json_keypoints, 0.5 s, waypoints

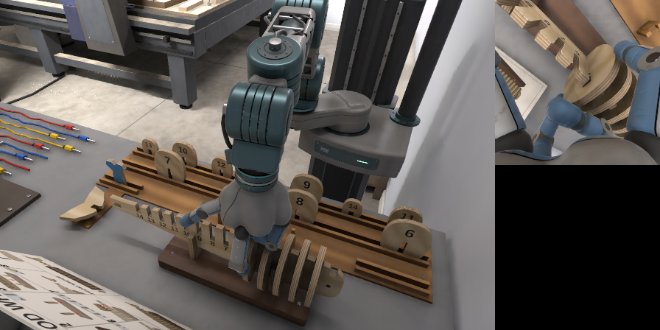R 648 -10 124, 2 0 -100, -10 99 0, 84, tips 0 -126 136, 73 0 158, 0 -23 98, -32 0 160. Base. Camera 950 130 578, -69 -35 -63, -47 88 3
{"arm": {"points": [644.9, -10.8, 243.6, 652.8, -61.8, 123.5, 642.3, 41.2, 123.8], "thumb": [0.0, -125.8, 135.9], "index": [73.0, 0.0, 157.9], "middle": [0.0, -23.3, 98.4], "ring": [-31.6, 0.0, 160.3]}, "base": [0.0, 0.0, 0.000]}

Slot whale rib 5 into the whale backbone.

{"arm": {"points": [644.5, -10.9, 235.6, 652.5, -61.7, 115.5, 642.1, 41.3, 115.8], "thumb": [0.0, -126.0, 135.7], "index": [79.0, 0.0, 157.9], "middle": [0.0, -23.7, 98.9], "ring": [-42.6, 0.0, 160.3]}}
